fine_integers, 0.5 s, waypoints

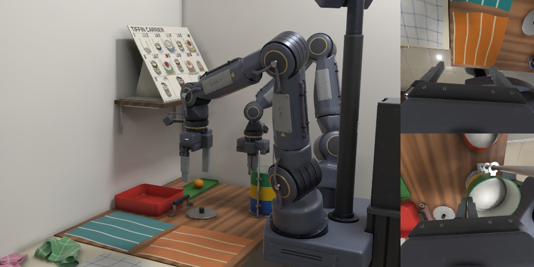R 349 -211 145, 0 0 -100, -100 1 0, 3. L 339 236 247, 0 0 -100, 0 -100 0, 110. Base. Camera -339 1480 625, 46 -87 -18, -88 -47 1
34890,-21061,14525,22154,-22270,1,348,33919,23589,24702,31394,1,4,11000,0,0,0

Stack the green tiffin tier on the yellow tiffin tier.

34869,-21052,14485,22150,-22258,-19,2250,33901,23581,24706,31397,1,-5,11000,-3,8,0
